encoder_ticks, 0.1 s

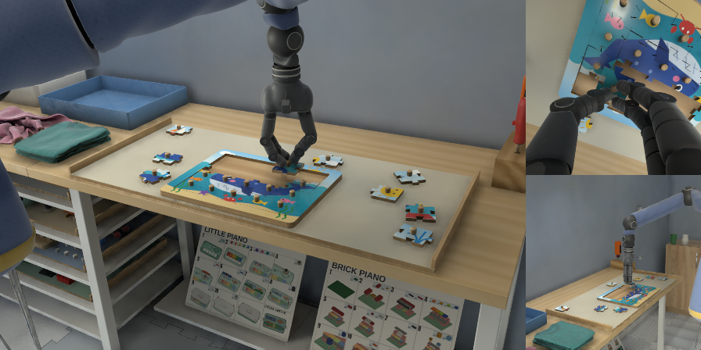R joints 109 34 -119 107 -68 9 37, 749 -182 78, 1 0 -100, -56 83 -1, 1, tips 0 -12 177, 15 13 179, -15 8 177. Torso joints 604. Camera -133 -891 570, 67 60 -43, 65 -76 -4
3285,2437,694,3260,1270,2149,2463,1,0,-12,177,15,13,179,-15,8,177,604

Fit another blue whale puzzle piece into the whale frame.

3276,2436,699,3279,1272,2143,2472,0,0,-8,175,15,8,177,-15,8,176,604
